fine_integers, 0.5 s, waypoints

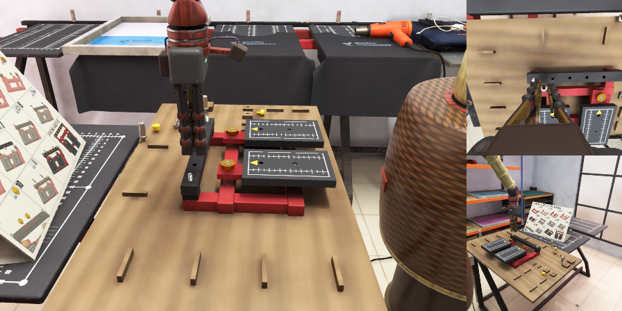R 568 144 140, 0 -1 -100, 17 -99 1, 14. Camera 370 729 461, 18 -85 -50, -98 -21 -1
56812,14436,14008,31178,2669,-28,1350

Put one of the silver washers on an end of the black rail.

57186,17534,13204,31272,2690,1,974
